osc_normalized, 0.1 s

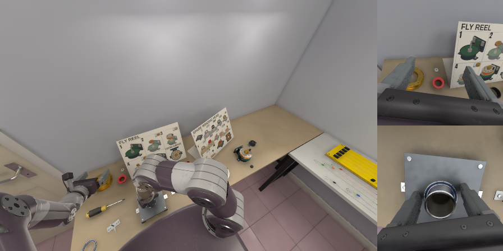R 329 61 51, 17 5 -98, 27 -96 0, 77. L 487 249 271, 85 -24 -47, -28 -96 -1, 94. Base. Camera 15 -35 886, 65 -33 -69, -45 -89 0

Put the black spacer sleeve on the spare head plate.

[0.002, -0.002, 0.071, 0.001, 0.010, -0.014, -0.64, 0.000, 0.000, 0.000, 0.000, 0.000, 0.000, -1.00, 0.000, 0.000, 0.000]
